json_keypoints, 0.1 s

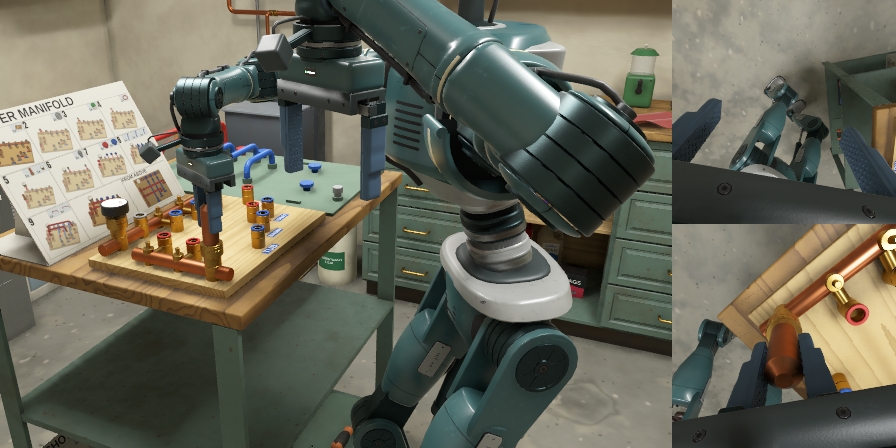R 430 -64 986, -1 0 -100, 53 -85 0, 28. L 270 309 1187, 0 1 -100, 58 -82 0, 110. Base. Camera 340 953 1399, -11 -92 -39, -99 12 0
{"right": {"points": [430.9, -63.3, 1106.5, 417.5, -43.4, 986.5, 442.9, -83.7, 986.4]}, "left": {"points": [269.3, 308.2, 1306.6, 307.0, 255.8, 1186.4, 232.2, 362.1, 1186.8]}, "base": [0.0, 0.0, 0.000]}

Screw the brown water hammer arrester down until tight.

{"right": {"points": [430.5, -62.6, 1106.5, 428.2, -41.9, 986.3, 432.2, -85.0, 986.6]}, "left": {"points": [269.7, 308.5, 1306.2, 307.3, 256.0, 1186.0, 232.5, 362.4, 1186.5]}, "base": [0.0, 0.2, 0.000]}
